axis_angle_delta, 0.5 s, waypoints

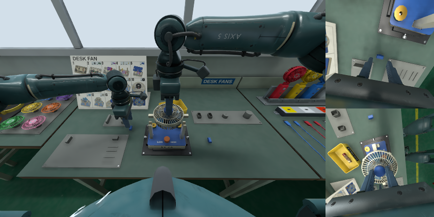R 388 -20 203, 0 -1 -100, -100 2 0, 31. L 454 161 59, 0 0 -100, -100 0 0, 39. Base. Head 0 42. Camera 113 0 447, 74 0 -67, 0 -100 0

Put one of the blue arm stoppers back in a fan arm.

right position: -0.1 0.3 -1.3; rotation: 0.94 -0.31 0.13 0.2; gripper: 2.0
left position: 0.0 0.0 -0.3; rotation: -0.29 -0.39 -0.88 0.5
base: 0.0 0.0 0.0
head: 0.0 -0.1
